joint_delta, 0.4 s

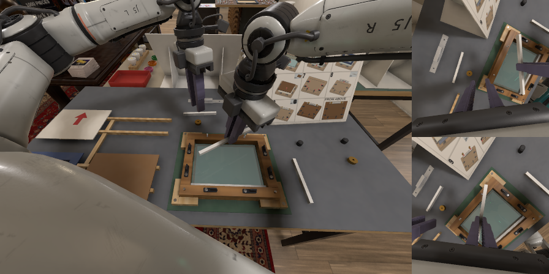R joints 120 0 -110 89 -61 66 113, 414 90 97, 7 12 -99, -54 -83 -14, 8. L joints 97 46 -83 92 -78 101 14, 476 226 121, -7 -10 -99, -55 -83 12, 30. Torso joints 308. Base. Camera 139 34 422, 58 28 -77, 44 -90 0

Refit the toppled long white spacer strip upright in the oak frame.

R481419462405552552637499 L474435456343400459122500 T501 B500500500
